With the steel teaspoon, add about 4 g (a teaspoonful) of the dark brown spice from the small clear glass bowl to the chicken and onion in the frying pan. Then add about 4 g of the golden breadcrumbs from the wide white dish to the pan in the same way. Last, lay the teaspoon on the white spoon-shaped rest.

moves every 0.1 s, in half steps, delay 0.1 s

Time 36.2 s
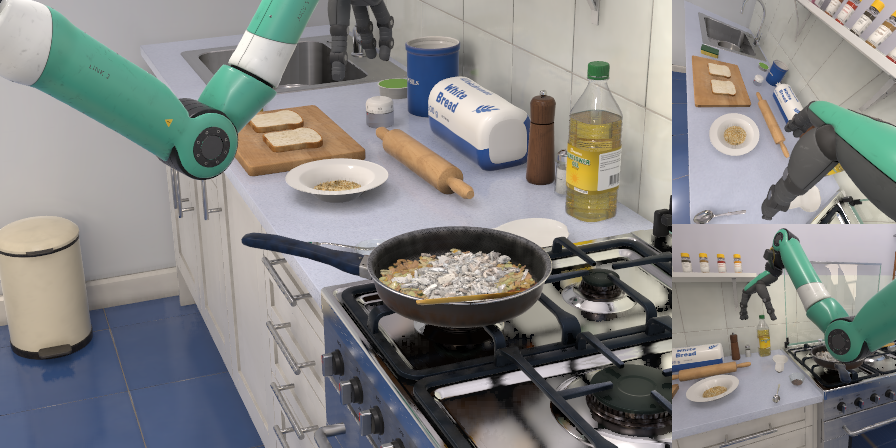C523 R506617699500600500545500589119t521486652i530630654m506630655

hold
Ri499500500m500498500
Ri497500500m500476498
Ri494500500m501446482
Ri493500499m502435454
Rm502455449
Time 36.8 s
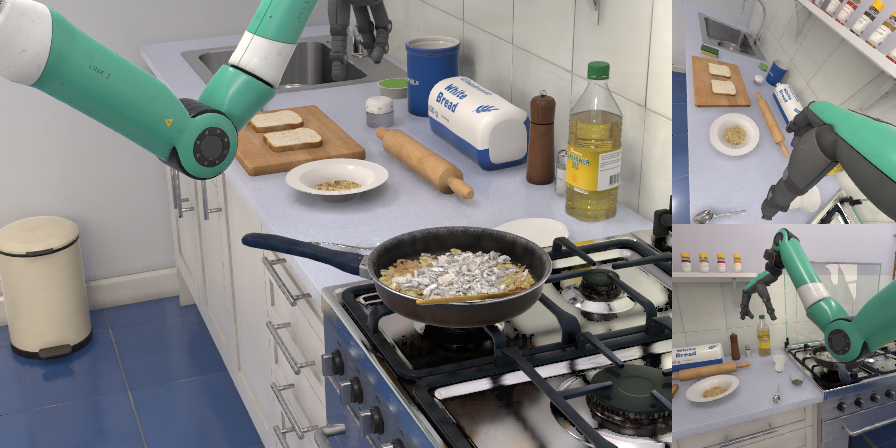C523 R506617699500600500545500589101t521486652i525629653m506586643

Rm502482465
hold
Rm500498492
Ri499499500m500499495
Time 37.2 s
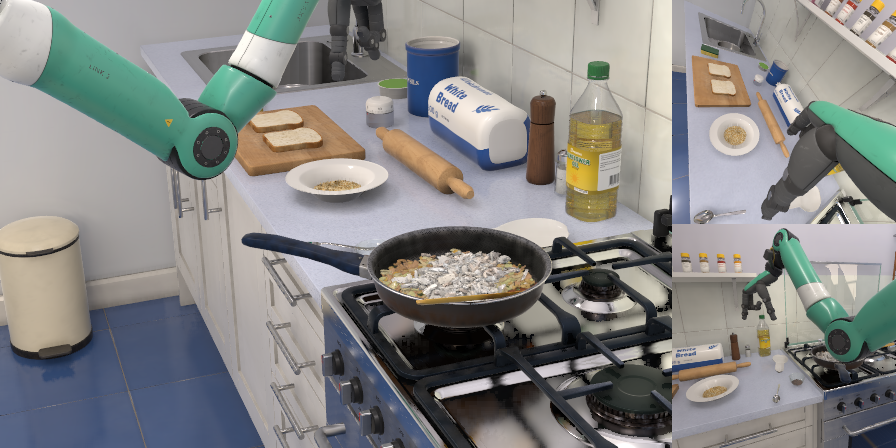C523 R506617699500600500545500589083t521486652i522626654m508555598

R500506498502498498500t500506501i500494500
R497516495505496495500t500511501i500489500
R496536489512494489500t500513501i500490500
R492556483517490484500t500513500i500490500
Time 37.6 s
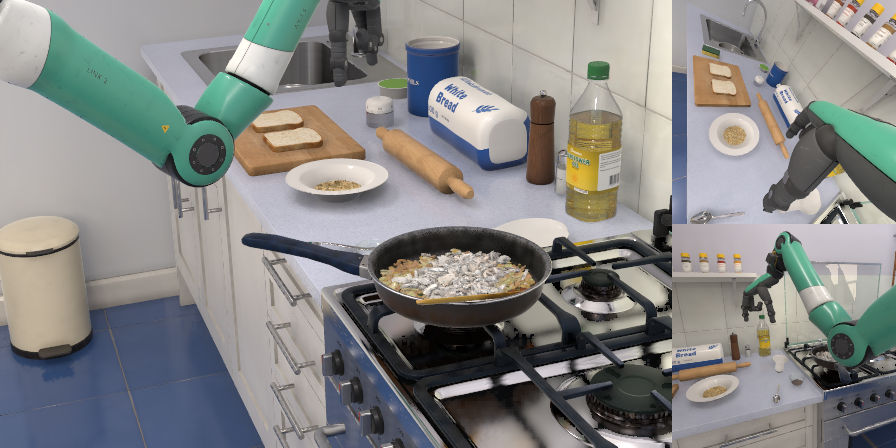C523 R506620699503600503543496590069t522495653i522615655m508554593

R491574477520486479500t500512500i500489497
R488586474522482479500t500511499i500490494
R488596472519482482500t501511494i502489486
R488598472513482485500t502512486i503489483
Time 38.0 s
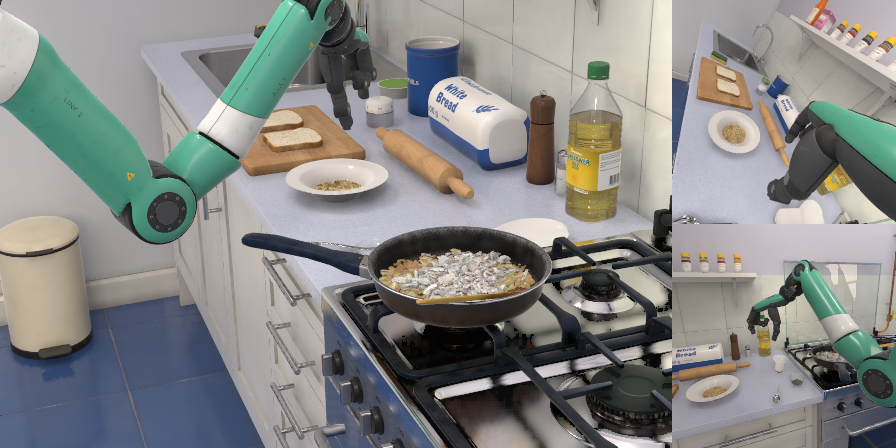C523 R504637694517597519531476592046t522511653i522601650m508554593

R488600472507480493500t502510483i503490488
R490600471500480500500t501507487i502490495
R490598473493482507500t500510493i501490499
R490596473487482515500t500511497i501489500
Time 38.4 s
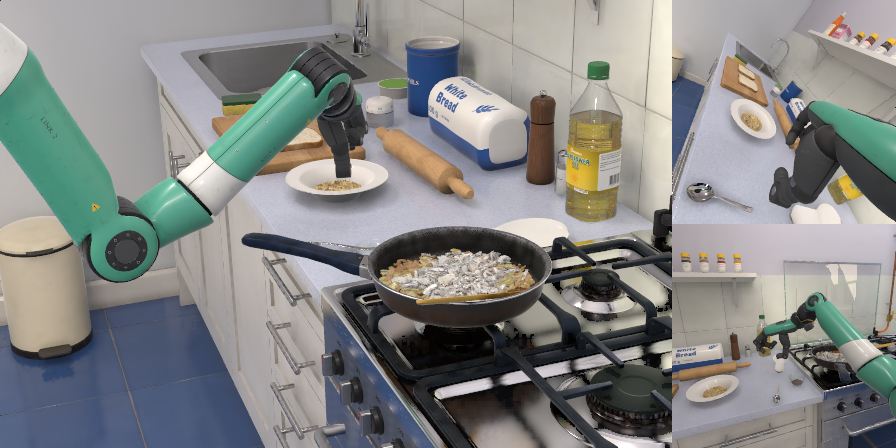C523 R502659688517595525516472595025t524524635i526586635m508554593

R491588477484482520500i500495500
R494576481484486520500i500496500
R495556485487490515500t500507500
R496536491492492510500t500499499i501495498m500500498
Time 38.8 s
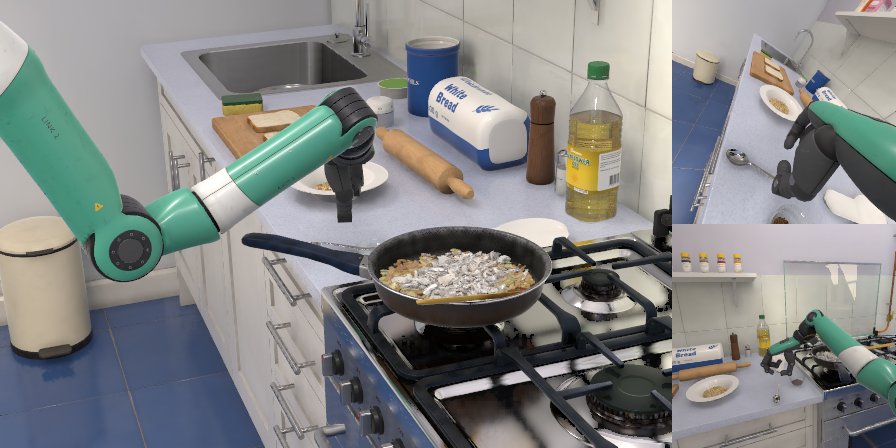C523 R499678683501599516507484599011t524534633i526578635m508554593

R497518495495496505500t500499500i500499500m500500499
Rt500502500i500501500
R500500500t500503501m500500501
Rt500502500
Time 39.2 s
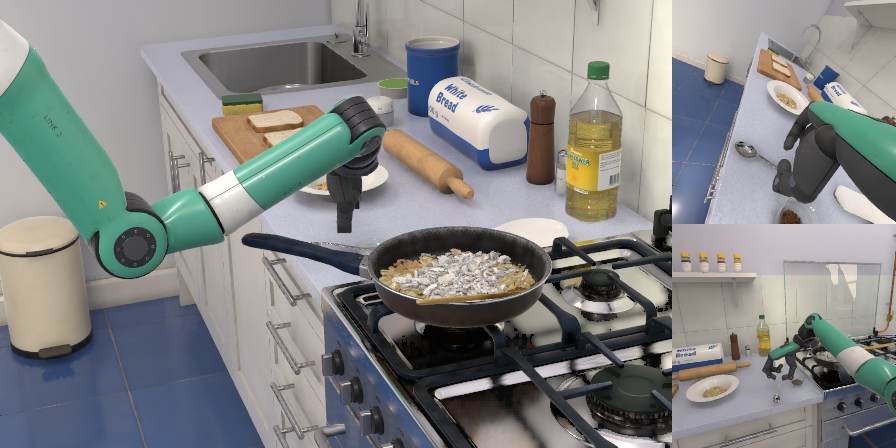C523 R499682682498599513505487599008t524537633i526577635m508554592

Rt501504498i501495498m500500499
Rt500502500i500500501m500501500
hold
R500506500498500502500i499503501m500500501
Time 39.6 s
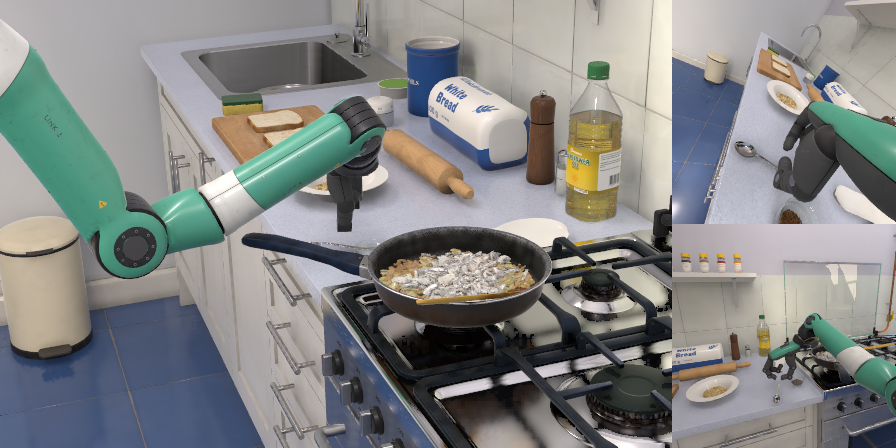C523 R499682682498599513505487599005t525540633i527575635m508555592

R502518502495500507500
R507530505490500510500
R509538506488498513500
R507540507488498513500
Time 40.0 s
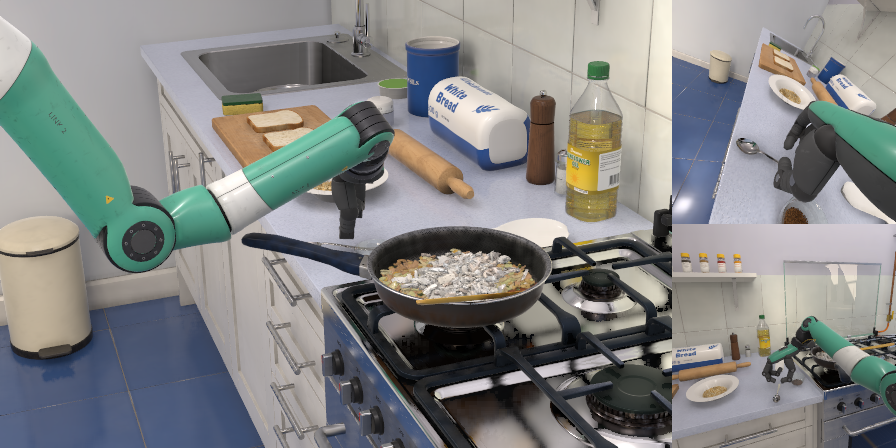C523 R499687682492599507505493600006t524540633i526577635m509554593

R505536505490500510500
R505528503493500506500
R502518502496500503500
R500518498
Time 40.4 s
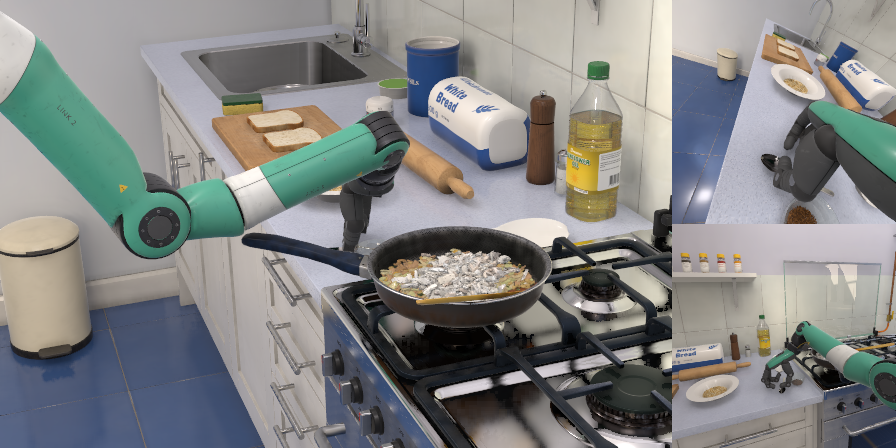C523 R500693683485599501505500600005t525541632i526577635m509554593

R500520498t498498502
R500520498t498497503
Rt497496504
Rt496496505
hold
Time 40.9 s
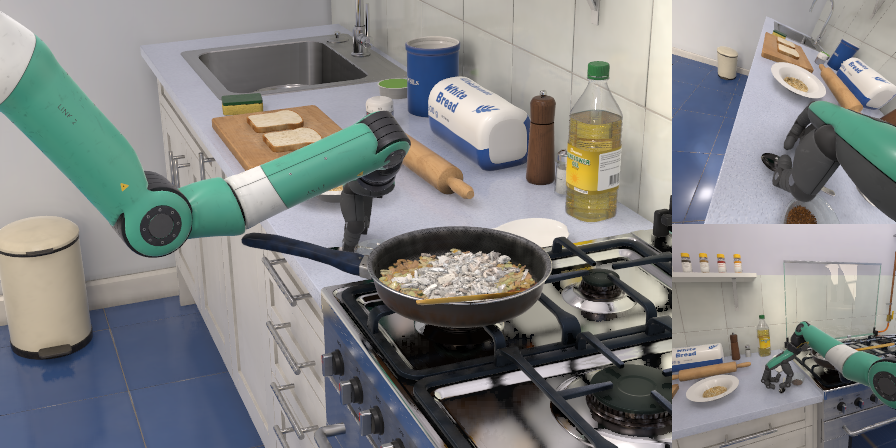C523 R501694683485599500505501600004t526541631i526577635m509554593

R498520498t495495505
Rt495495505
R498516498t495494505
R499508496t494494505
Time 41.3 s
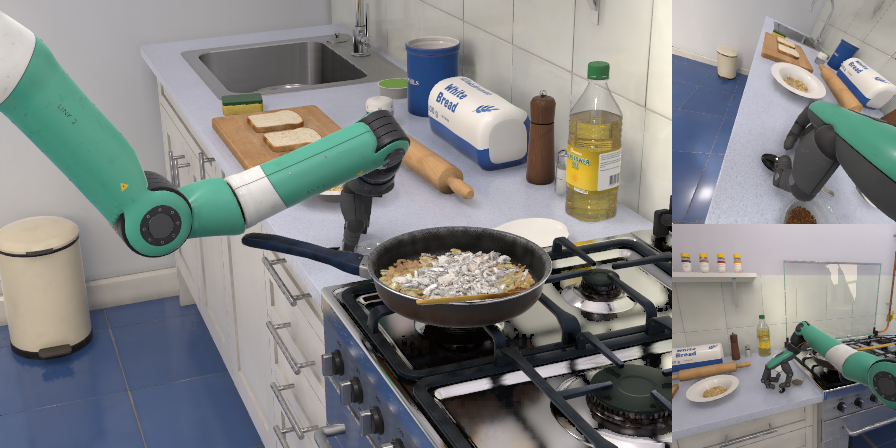C523 R500693683485599500505501600004t526541632i526577635m509554593

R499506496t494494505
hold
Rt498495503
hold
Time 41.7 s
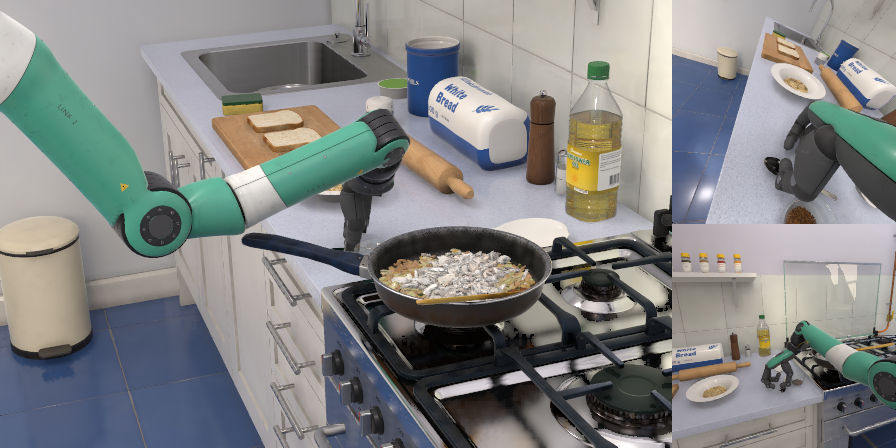C523 R500693683484599500505501600006t522539634i526577635m509554593

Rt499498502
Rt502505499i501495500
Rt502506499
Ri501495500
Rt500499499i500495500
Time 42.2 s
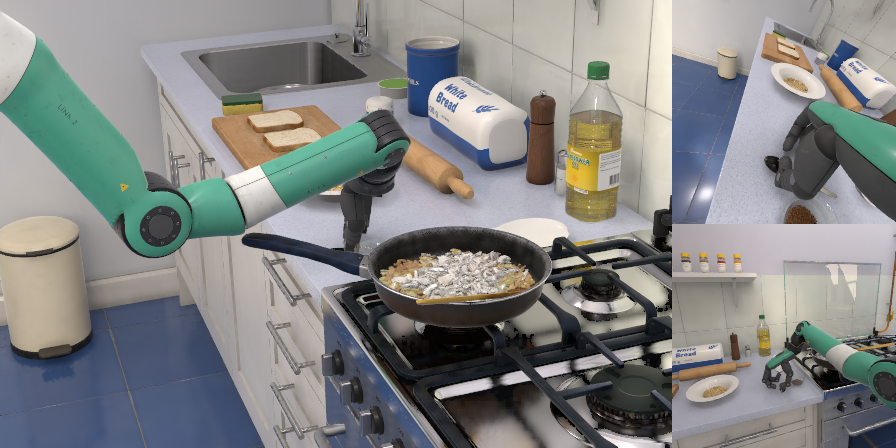C523 R500693683484599500505501600000t524543633i527573635m509554593

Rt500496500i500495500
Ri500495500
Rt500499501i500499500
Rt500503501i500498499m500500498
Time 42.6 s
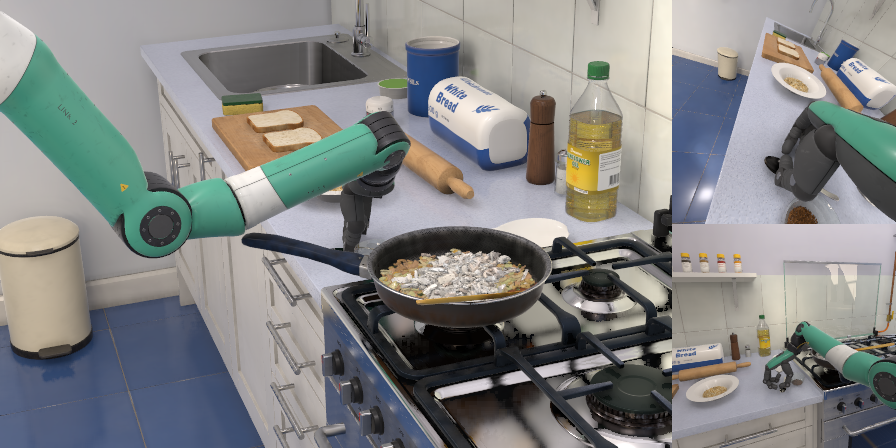C523 R500694683484599500505501600000t524543632i527567636m509554593

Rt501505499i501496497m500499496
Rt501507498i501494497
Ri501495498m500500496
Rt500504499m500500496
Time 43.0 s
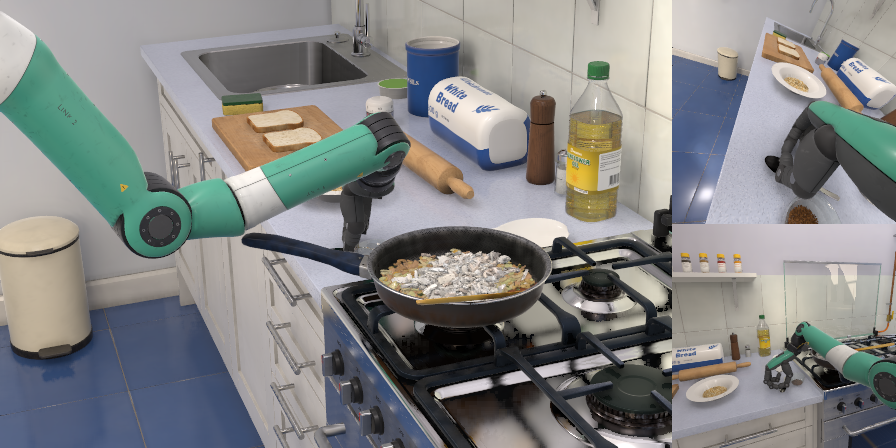C523 R500694683484599500505501600000t525547631i528564633m509553589

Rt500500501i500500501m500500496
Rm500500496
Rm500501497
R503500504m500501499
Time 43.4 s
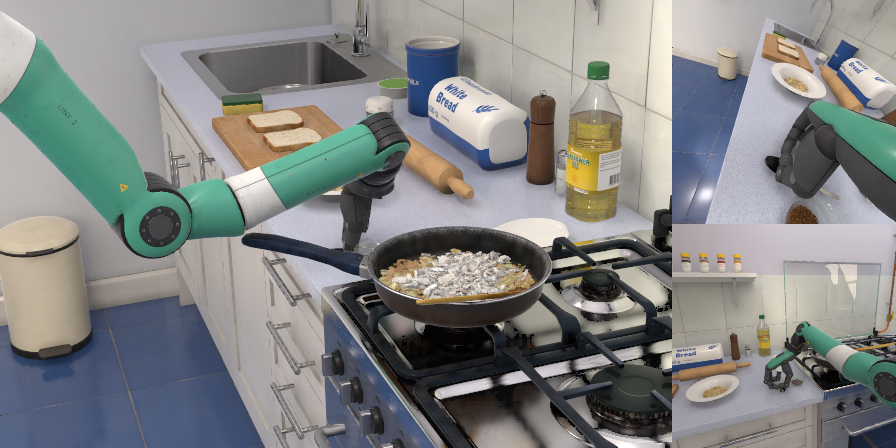C523 R500694683484599500505500600000t525547632i528564635m509554584

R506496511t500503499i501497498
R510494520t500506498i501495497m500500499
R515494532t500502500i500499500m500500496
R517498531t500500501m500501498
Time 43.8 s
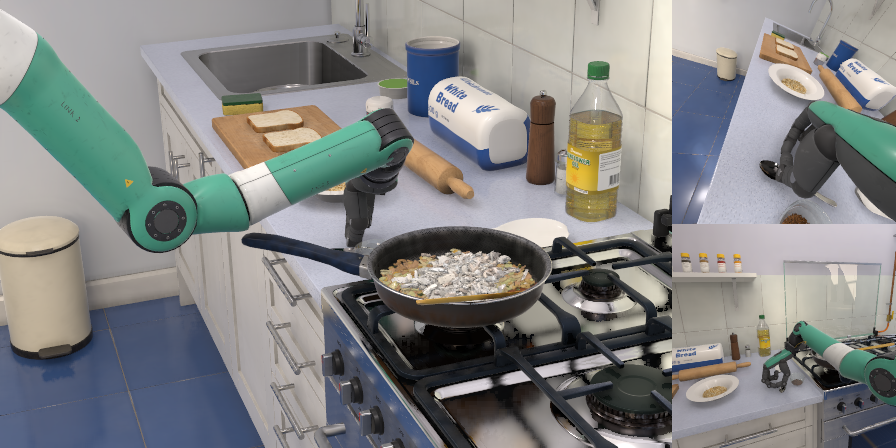C523 R502693686484599500505500600000t524548632i528564634m509555583

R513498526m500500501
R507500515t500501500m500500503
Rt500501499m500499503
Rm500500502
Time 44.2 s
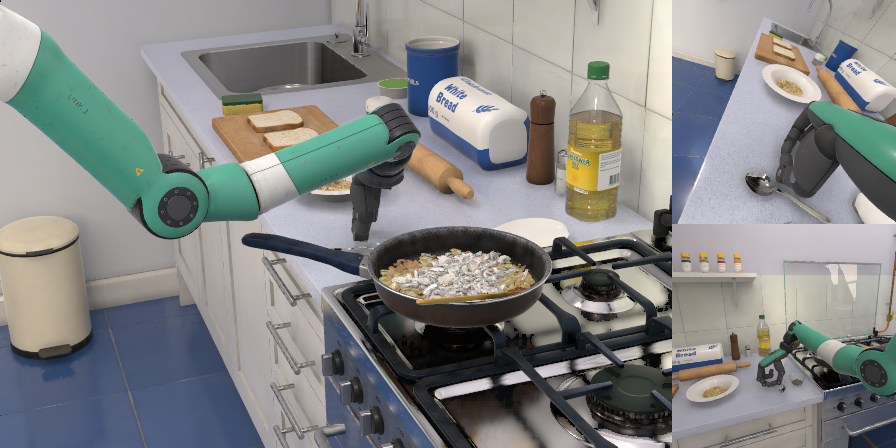C523 R505693691484599500505500600000t524547633i528564635m509555583

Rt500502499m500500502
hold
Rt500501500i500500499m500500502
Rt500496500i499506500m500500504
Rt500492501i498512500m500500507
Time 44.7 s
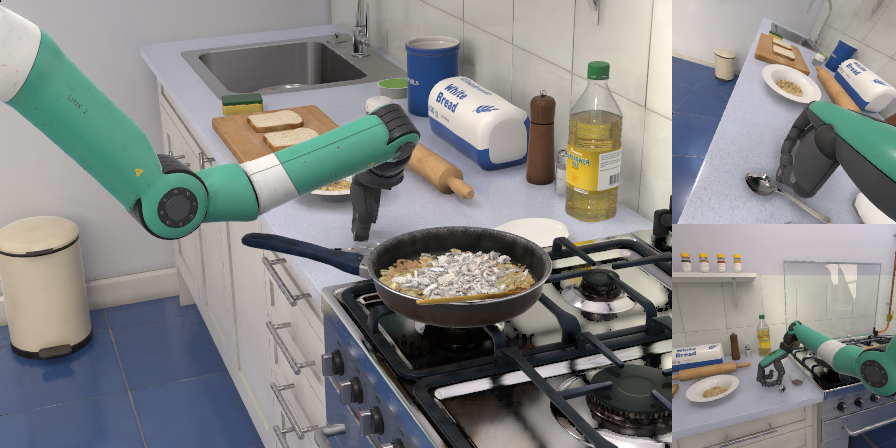C523 R505693691484599501505500600000t524547633i528565635m509555586

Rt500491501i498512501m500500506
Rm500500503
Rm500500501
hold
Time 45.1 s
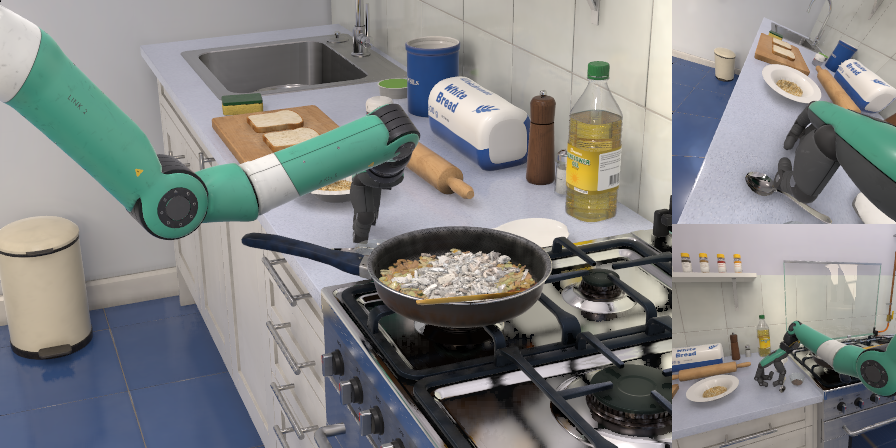C523 R505693691484599501505500600008t524538634i526578636m509554592

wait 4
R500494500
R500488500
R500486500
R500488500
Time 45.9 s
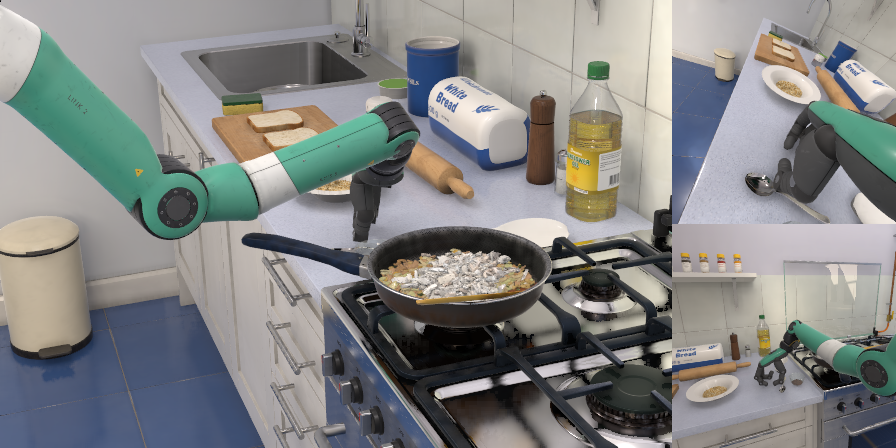C523 R505692691484599501505500600008t524538634i526578636m509554593

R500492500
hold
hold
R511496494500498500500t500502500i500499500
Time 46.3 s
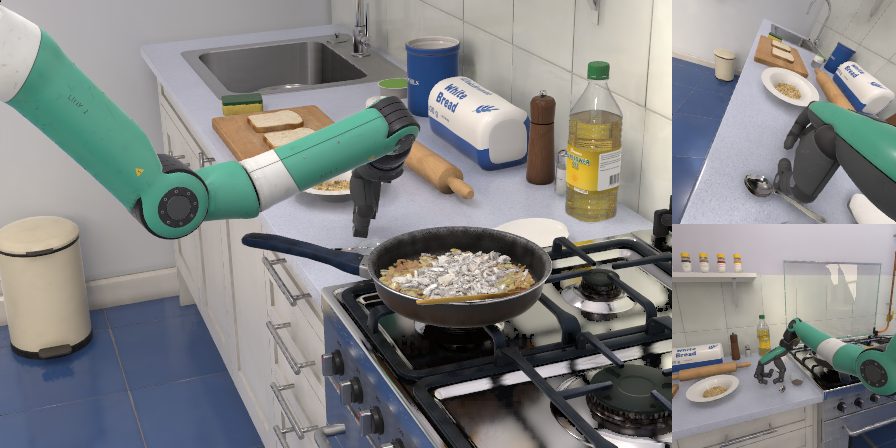C523 R505690691484599501505500600008t524538634i526578636m509554593

R523492485500496500500
R541488471500492500500
R553488460500486500500
R556496454500486500500
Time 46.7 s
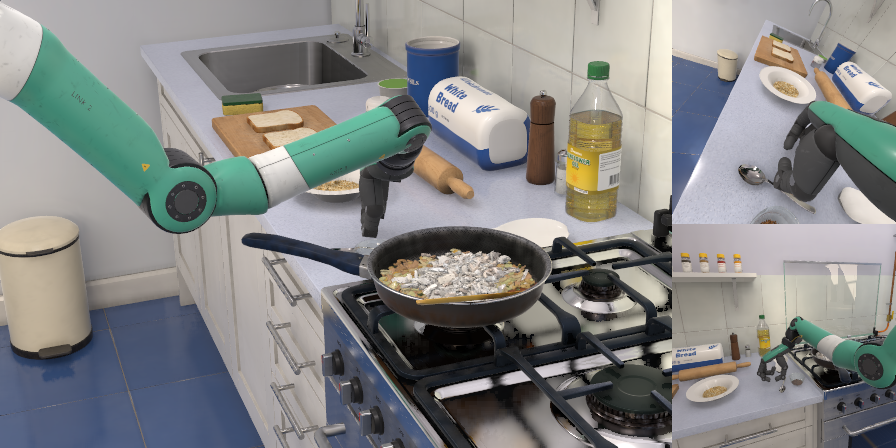C523 R511689686484599500500500600006t524539634i526577636m509554593

R550504455500488500500
R537508464500490500500
R523506475500494500500
R510504488
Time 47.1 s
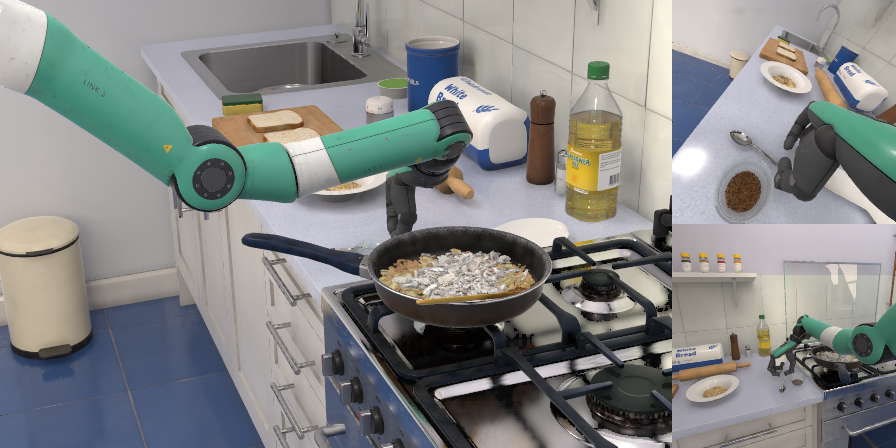C523 R520689678484599499491500600006t524540634i526577636m509554593

hold
hold
hold
R500512500
